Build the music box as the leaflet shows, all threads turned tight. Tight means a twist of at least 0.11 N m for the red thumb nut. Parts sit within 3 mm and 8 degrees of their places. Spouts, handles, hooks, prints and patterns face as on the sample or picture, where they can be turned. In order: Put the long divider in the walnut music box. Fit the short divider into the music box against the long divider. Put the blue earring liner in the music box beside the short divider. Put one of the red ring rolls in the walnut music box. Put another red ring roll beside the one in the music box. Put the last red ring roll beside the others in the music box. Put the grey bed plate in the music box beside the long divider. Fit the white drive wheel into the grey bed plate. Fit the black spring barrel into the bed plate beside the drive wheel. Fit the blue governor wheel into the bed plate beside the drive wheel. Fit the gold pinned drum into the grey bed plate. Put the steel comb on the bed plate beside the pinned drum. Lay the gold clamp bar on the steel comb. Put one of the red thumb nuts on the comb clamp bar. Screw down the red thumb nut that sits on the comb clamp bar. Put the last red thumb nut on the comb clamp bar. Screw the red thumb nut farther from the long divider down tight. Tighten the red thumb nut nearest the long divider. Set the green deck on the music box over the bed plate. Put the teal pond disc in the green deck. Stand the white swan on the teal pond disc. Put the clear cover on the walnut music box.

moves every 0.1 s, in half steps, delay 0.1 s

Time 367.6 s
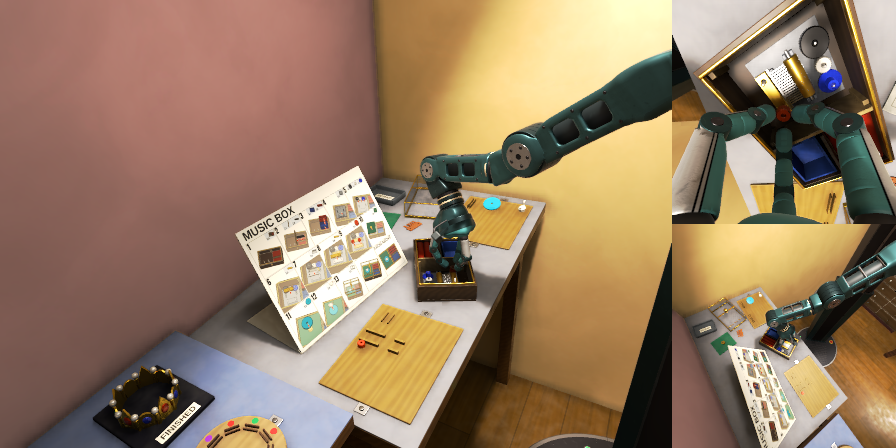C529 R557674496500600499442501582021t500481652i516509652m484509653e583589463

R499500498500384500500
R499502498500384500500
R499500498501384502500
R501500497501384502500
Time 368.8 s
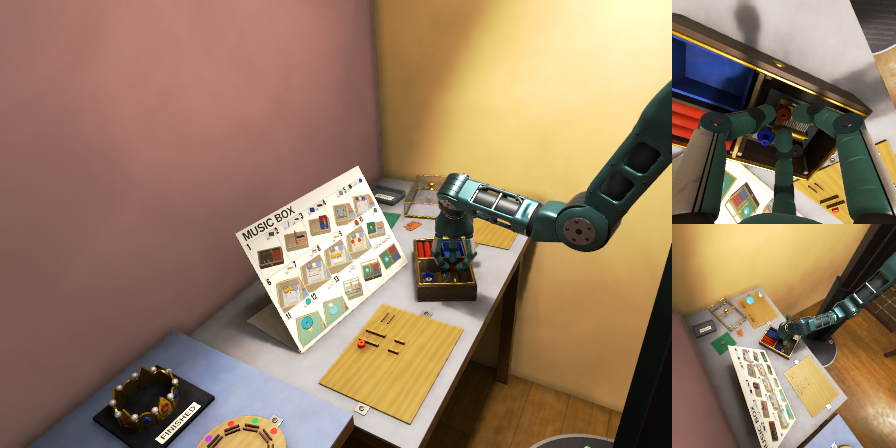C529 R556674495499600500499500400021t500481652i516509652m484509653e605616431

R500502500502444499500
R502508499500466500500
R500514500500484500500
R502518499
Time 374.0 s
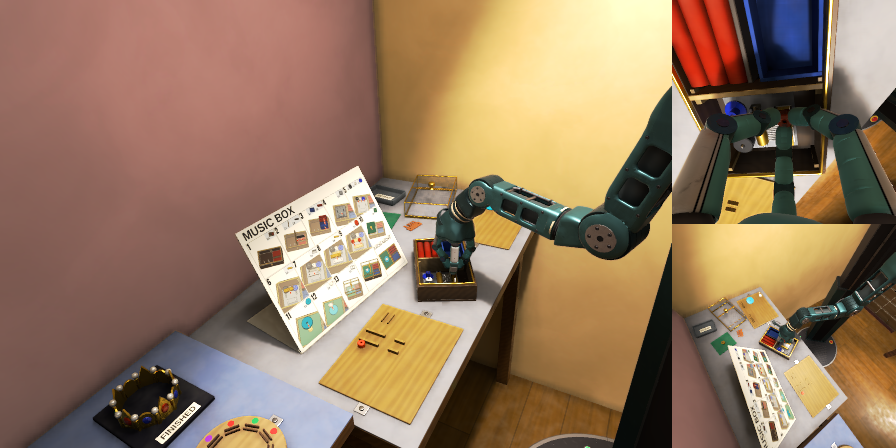C529 R556676495498600503575504434011t500486651i512507651m488507652e611617430

R500490500499488498500t500499500i501500500m499501500
R500486500499476498500t500498500i501501500m499501500
R500488500500454500500
R503494501500432500500t500498500i502501500m497502500
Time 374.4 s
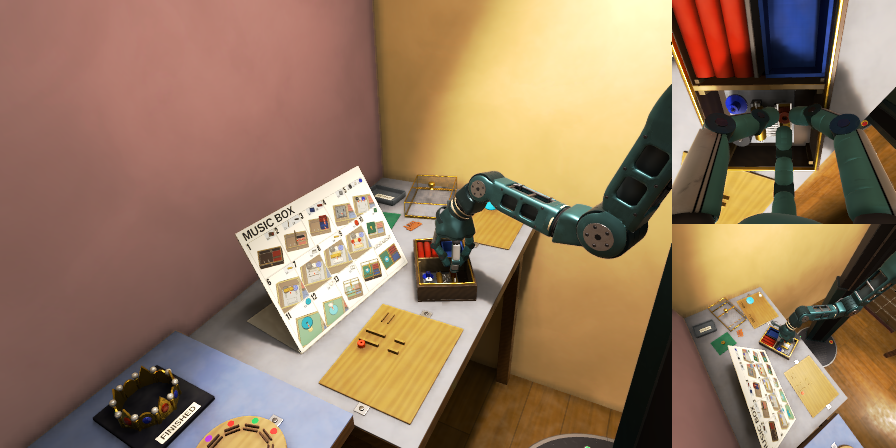C529 R556674495498600502586503448015t500484651i513508651m487508652e611617432

R503498501501410497500t500498501i502501501
R501500502500394496500t500498501i502501501
R499500503501384497500t500498501i502501501
R499500503499382498500
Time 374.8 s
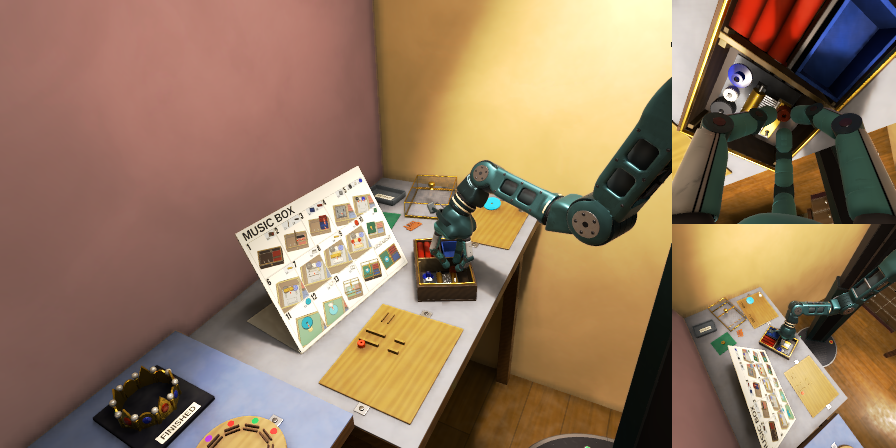C529 R557674495499600502598500518019t500482652i515509652m484509652e608614441

R499498503499382498500
R499498503499384498500
R500500500497384499500
R500500500497384499500
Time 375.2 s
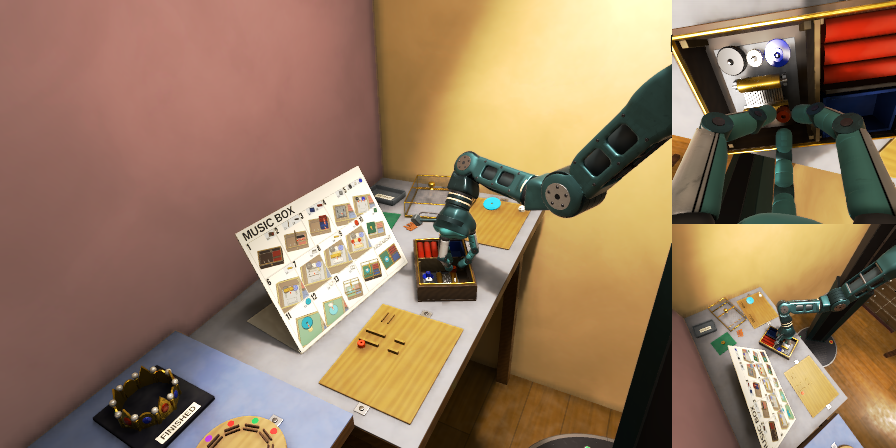C529 R557674496499600501551500586020t500482652i516509652m484509652e599604455

R498498501499384498500
R497498499499384498500
R499500498499384498500
R499500498498384501500
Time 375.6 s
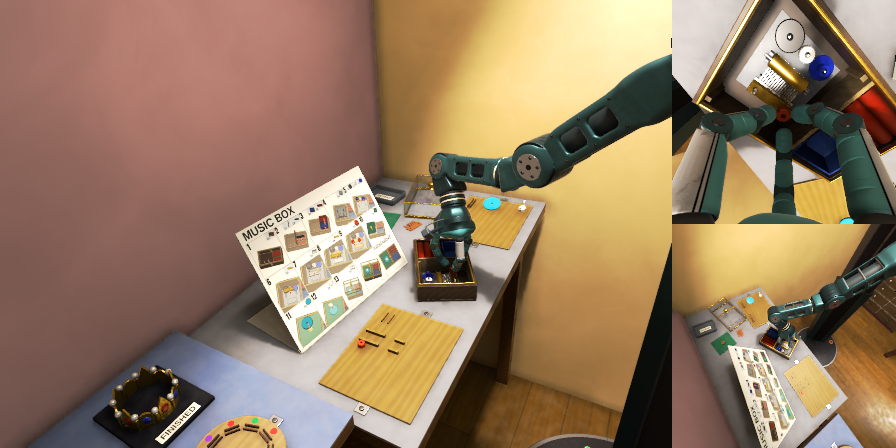C529 R557674496500600500470500596020t500482652i516509652m484509652e588593463

R499500498498384501500
R499498498500382500500
R499500498500382500500
R499500498502384499500
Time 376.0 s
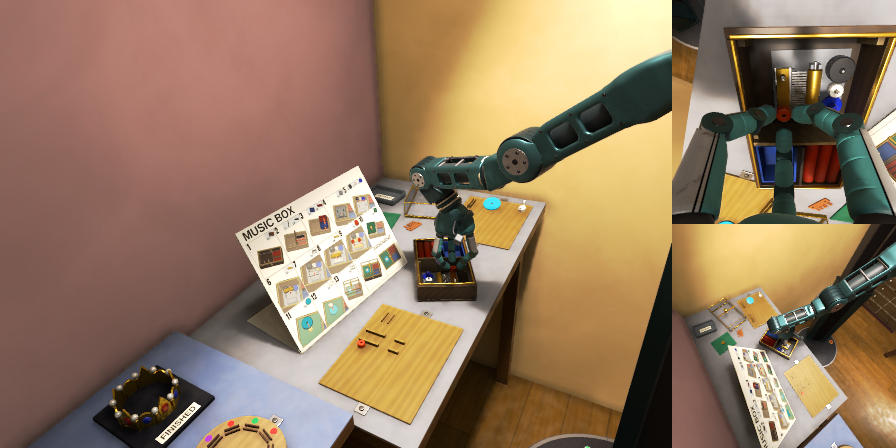C529 R556674496500600499409500541020t500482652i516509652m484509652e583593458

R499500498503384501500
R501500497503384501500
R501500497502384499500
R501500497502384499500
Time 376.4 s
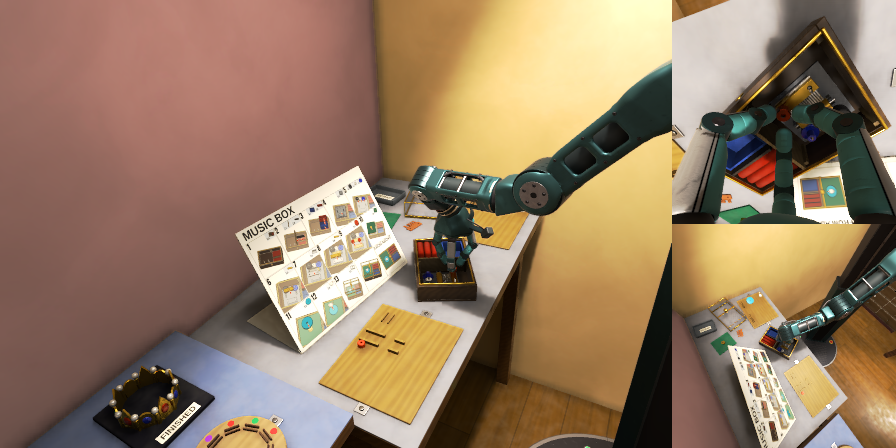C529 R556674496499600500409499459020t500482652i516509652m484509652e589605445

R502502499503384501500
R502502499503382501500
R501500497504382500500
R501500497504388500500
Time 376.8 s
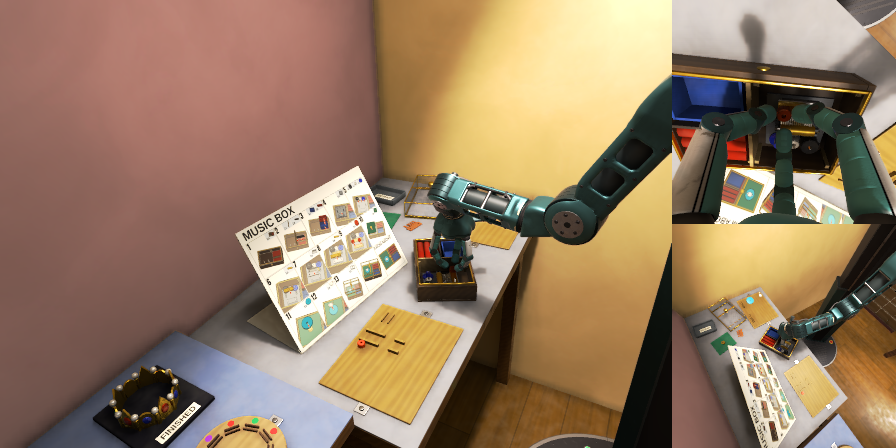C529 R556674495499600501470500405020t500482652i516509652m484509652e601614434

R502500499504400500500
R501500502504418500500
R501504502502444499500
R500508500500466500500
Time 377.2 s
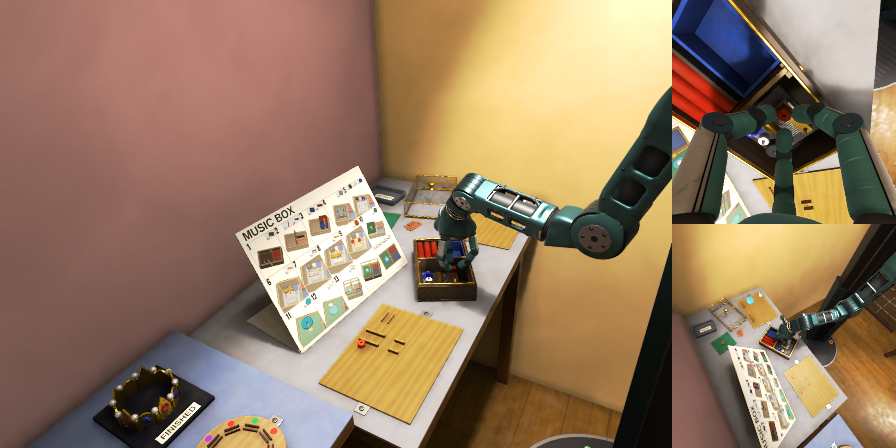C529 R556674496498600502529503404020t500482652i516509652m484509652e608617430

R502514499500484500500
R502518499500494500500
R502514499
hold
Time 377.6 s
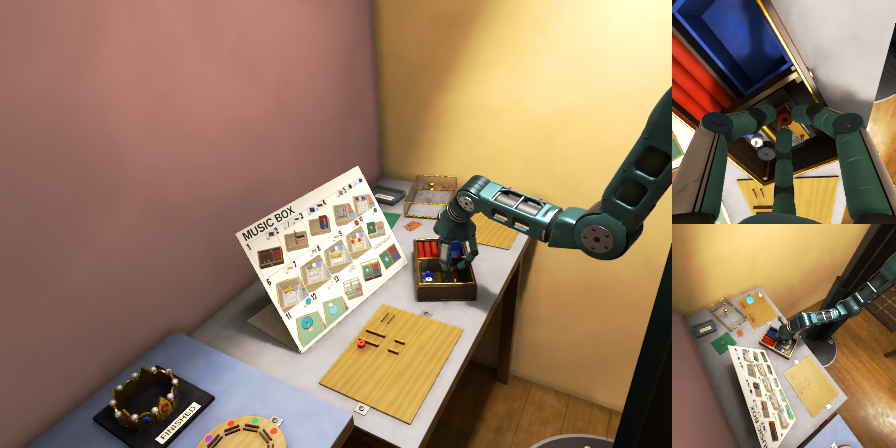C529 R556676496498600503536503407020t500482652i515509652m484509652e609617430

Ri502501501
hold
Rt500503500i500500501m502499500
R501510497t500505500i498499501m503498500
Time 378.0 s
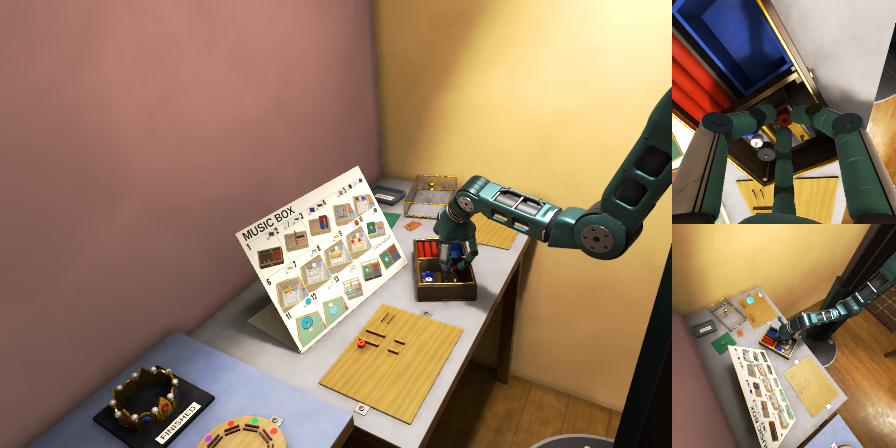C529 R556676496499600502536503407019t500482652i514508652m484509652e608617430

R501510497498504501500t500505500i498499501
R501508497499506503500i502501501m504498500
R501508497499510503500t500503498i497498498m504498498
R501508497500518500500t500507496i490494494m510494494
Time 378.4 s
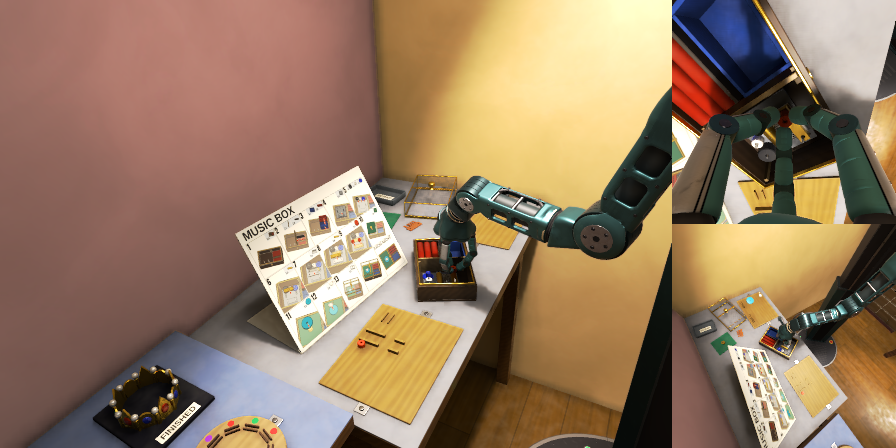C529 R556676496498600502533503406013t500486652i513507652m487508653e608617430

R500508496498528501500t500511494i485491491m515491490
R499506496499544503500i486492492
R499506498499564503500t500509495i487493493m513493492
R499508498496586501500t500505497i493496496m507496496
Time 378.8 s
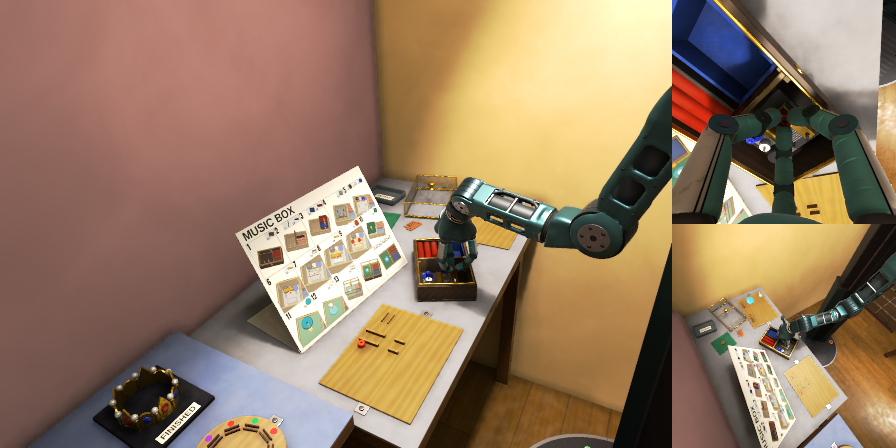C529 R556676496498600502504503400010t500488651i512507651m488507651e606616431

R499508498496602501500t500502499i496498498m503498498
R497506499498610501500
R497506499498612501500
R497504499498612501500t500504498i494496497m506497497
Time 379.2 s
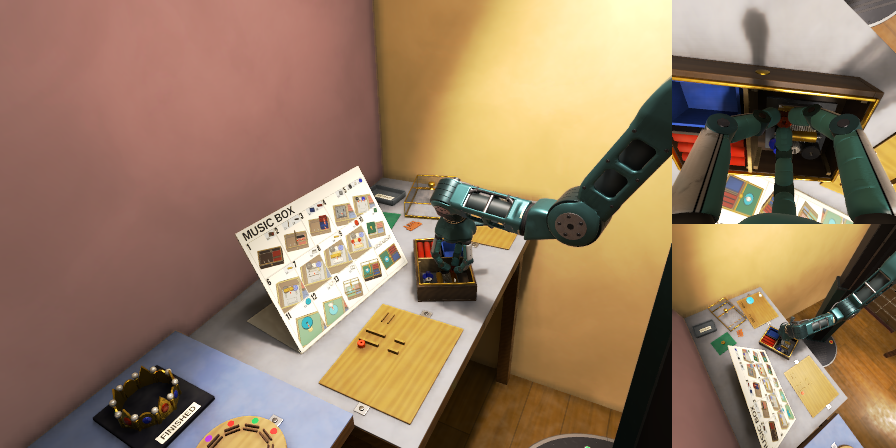C529 R556676496497600502435500424012t500486651i512507651m487507651e595611438

R498504501498612501500t500505498i492496497m507496497
R498504501496614501500t500507497i492495496m508496496
R498504501496614501500i491494496m509495496
R500504500496612501500t500508496i490494495m510495495
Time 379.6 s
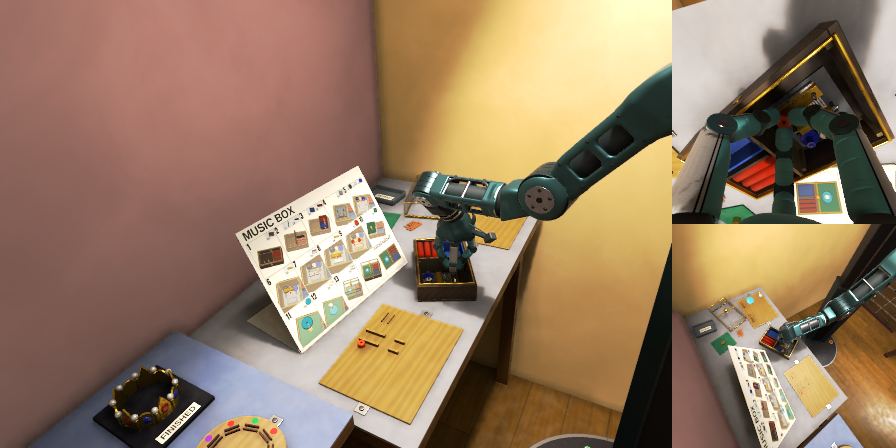C529 R556676495497600502400497494011t500486651i512507651m488507651e586601449

R500504500498612501500t500509496i489493494m511494495
R501504502498612501500t500510496i488493494m512493494
R501504502496612501500t500511495i487492493m513493493
R501504502496612501500
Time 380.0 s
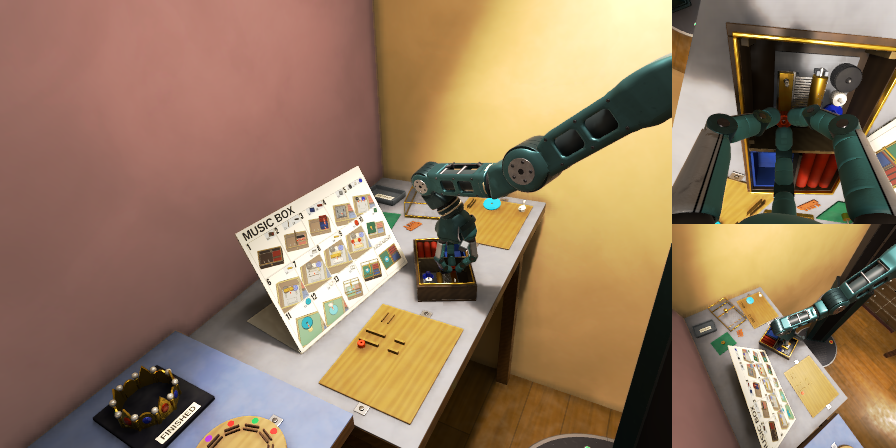C529 R556676495497600503426496567010t500487651i511507651m488507651e584593460

R501504502496612501500
R503504501496612501500
R503506501496612501500
R503506501496612501500
